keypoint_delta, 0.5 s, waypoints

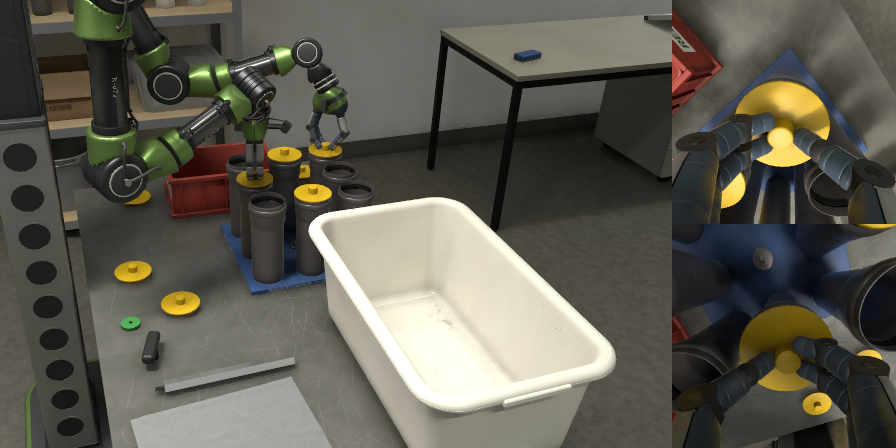R -161 799 1610, 0 100 -3, 8 -3 -100, 14, tips 0 -15 145, 12 15 147, -12 17 147. L 6 799 1781, -5 100 1, 90 4 -43, 14, tips 0 16 145, 12 -15 146, -12 -16 146. Base. Camera 1038, 2 50 86, 100 -4 0

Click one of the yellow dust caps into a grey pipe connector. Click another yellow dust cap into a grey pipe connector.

R499474500496501552507497446t500469501i500530500m500529500 L500499500548502476450497523t500532501i500470501m500470500 B500500500
